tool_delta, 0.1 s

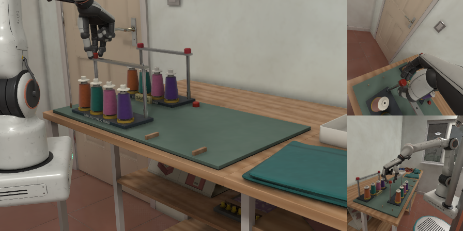R -298 244 1698, 0 100 -1, 29 1 96, 34, tips 21 39 177, 34 94 178, 9 94 178, -14 57 94, -31 56 85. Base. Camera 466, -1 28 96, 100 3 0

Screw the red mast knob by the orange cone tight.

R499500500499501477501t499500500i500500500m500500500r500500500l500500500 B500500500
